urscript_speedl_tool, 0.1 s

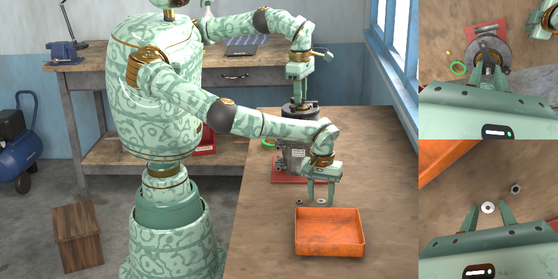R 273 785 1316, -1 100 0, -90 -1 43, 45. L 247 540 1522, 0 100 -1, -54 -1 -84, 26. Base. Camera 797, -3 40 92, 100 7 0

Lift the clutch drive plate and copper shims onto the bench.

speedl(in_tool([0.000, 0.000, 0.000, 0.00, 0.00, 0.00]), a=5) # right
rq_move(149) # right
speedl(in_tool([-0.005, -0.003, -0.174, 0.00, 0.00, 0.00]), a=5) # left
rq_move(221) # left
set_base([0.000, 0.000, 0.00])
